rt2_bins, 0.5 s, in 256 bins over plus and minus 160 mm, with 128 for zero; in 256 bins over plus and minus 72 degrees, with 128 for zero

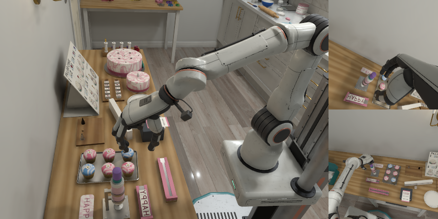R 565 112 1131, 1 1 -100, 100 -5 1, 60, tips 21 26 177, 34 106 178, 9 107 178, -14 57 93, -31 55 85. Base. Camera 579 708 1734, -11 -79 -60, -99 8 8

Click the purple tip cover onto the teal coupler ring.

1 128 128 128 128 128 128 143 128 128 128 128 128 128 128 128 128 128 128 128 128 128 128 128 128 128
